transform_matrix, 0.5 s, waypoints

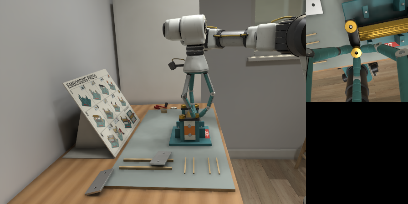R 401 -155 122, 0 0 -100, -78 -63 0, 16, tips 0 -16 198, 13 6 199, -11 6 199. Base. Camera 556 721 379, -1 -97 -23, -100 2 -6
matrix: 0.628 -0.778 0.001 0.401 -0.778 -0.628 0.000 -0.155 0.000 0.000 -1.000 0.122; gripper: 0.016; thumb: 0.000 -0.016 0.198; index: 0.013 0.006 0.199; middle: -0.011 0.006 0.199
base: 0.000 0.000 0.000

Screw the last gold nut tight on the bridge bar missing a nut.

matrix: -0.642 -0.766 -0.001 0.401 -0.766 0.642 0.008 -0.153 -0.005 0.006 -1.000 0.121; gripper: 0.002; thumb: 0.000 -0.005 0.195; index: -0.001 -0.002 0.194; middle: 0.000 -0.005 0.194
